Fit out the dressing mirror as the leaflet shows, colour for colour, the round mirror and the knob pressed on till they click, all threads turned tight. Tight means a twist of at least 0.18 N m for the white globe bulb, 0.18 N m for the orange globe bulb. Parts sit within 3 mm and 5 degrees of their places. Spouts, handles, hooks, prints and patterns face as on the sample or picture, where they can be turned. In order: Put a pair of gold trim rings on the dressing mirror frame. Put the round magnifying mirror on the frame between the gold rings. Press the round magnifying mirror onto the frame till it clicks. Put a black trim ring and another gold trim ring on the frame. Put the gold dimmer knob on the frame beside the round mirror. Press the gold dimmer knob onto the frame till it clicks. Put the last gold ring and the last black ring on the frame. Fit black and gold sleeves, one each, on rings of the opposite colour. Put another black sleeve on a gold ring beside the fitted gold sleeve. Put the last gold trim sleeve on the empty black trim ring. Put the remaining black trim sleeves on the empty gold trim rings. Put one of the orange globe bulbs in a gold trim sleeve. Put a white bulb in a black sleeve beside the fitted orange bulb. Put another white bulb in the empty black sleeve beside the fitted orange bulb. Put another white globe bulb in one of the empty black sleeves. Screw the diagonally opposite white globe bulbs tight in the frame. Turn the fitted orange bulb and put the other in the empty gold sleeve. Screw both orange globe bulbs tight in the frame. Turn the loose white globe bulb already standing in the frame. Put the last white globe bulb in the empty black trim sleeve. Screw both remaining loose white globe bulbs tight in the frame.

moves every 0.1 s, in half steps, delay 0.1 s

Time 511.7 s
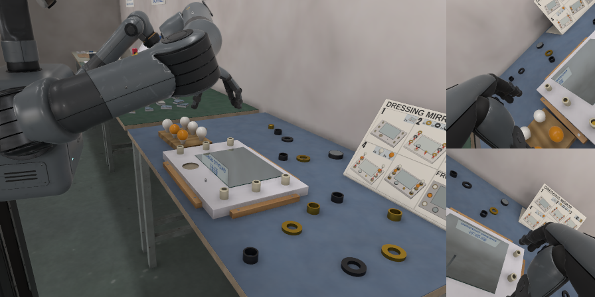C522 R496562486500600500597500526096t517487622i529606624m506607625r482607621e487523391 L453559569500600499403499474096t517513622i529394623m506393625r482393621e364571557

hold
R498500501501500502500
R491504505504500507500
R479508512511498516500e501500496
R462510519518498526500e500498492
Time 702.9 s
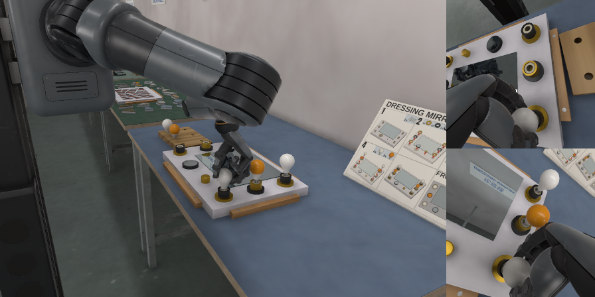C522 R505606460460591492591541502033t507518622i525568624m506565624r486543556e509531374 L510605566534591526560458569035t524480623i526428624m506431625r486457556e427528565

R495498497498564501500t518521497 L495502504499566502500t490480496
R497498505498538499500 L496504501501538502500
Rt519518497i499488497m500496498 L498504501499518502500t484482496
L499504498t483482495m500509496
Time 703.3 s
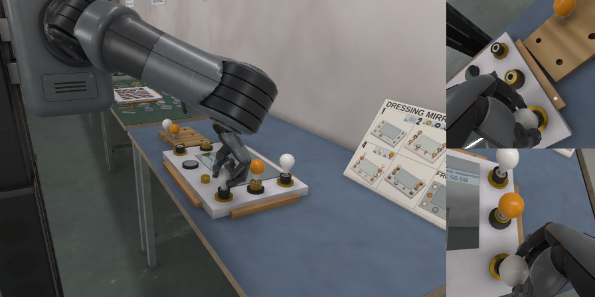C522 R504606458459591504588540475028t507521622i526569624m506562623r486543556e508533374 L509605566540591515577458548033t527479623i526429624m506430625r486457556e427528565

R500500515
Rt512514498i499490498m500497499 Lt491487497i500507498m500507497
R500498515t505504500i500497500m500499500 Lt496496499i500502499m500503499
R501498512t500499500i500501500m500501500 L501502496t501500500i500499500m500499500
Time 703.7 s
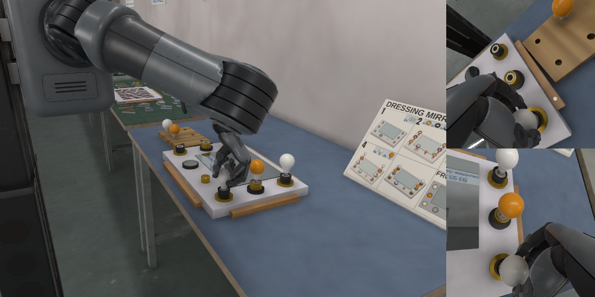C522 R504606458459591504588540475029t506521622i526570625m506563624r486543556e508533374 L509605566540591514577459548034t527480623i526429624m506430625r486457556e427528565

Rt502498501 Lt500501500i500498500
R501496510t503498501i500502500m500501500 Lt499501500i500498500m500498500
Rt503498500i500502500m500502500 L499500498t498502500i500497500m500497500
Rt504495500i501505500m500507500r500499502 L499500498t496505501i501494501m500493500r500501502
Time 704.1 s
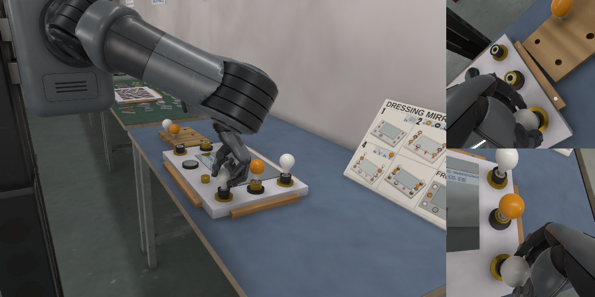C522 R504606459459591504588540473035t506518622i526572625m506566624r486543556e508533375 L509605566539591514578459547039t529482623i526426624m506427625r486457556e427528565

R504496507t507489501i501511500m500518500r500498505 L499498498t492512501i501489501m500487500r500501505
R503492503t508485501i501514500m500525499r500497506 L498494501t490517499i501488500m500486499r500503506
R502478499t506490501i501511500m500517500r500498506 L498480501t493510499r500502506
R499460498500496500500t503497500m500506500r500499505 L496464501t496502500r500501505
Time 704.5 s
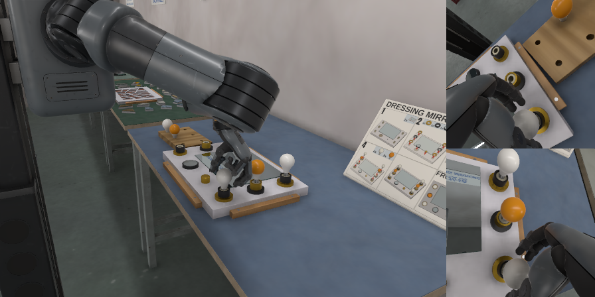C522 R505603460459591504588540474067t515504623i527586625m506590624r487540563e508532375 L509603566539591513578460547068t519497623i527413625m506412624r487460563e427527566

R502448499500484500500t502501500r500500504 L479456508499494504500m500499500r500500504
R507444504500472500500t501501500 L457458516498488509500i500499500e472470518
R518452513498460501500m500499500 L435476529497482511500
R529462521498452501500 L419494538494478514500
